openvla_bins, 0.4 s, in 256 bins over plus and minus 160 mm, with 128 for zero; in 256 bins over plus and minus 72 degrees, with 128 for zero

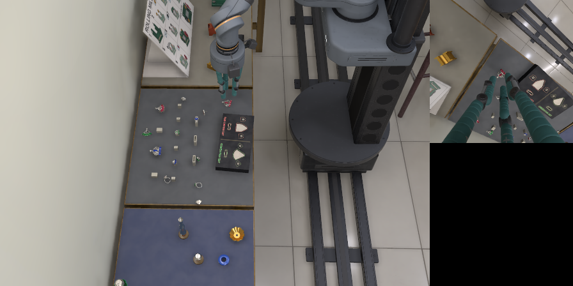R 41 -165 1631, 3 54 84, 97 18 -15, 26. Base. Camera 1345, -3 -54 -84

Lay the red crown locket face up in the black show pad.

129 144 153 128 129 128 57 128 128 128
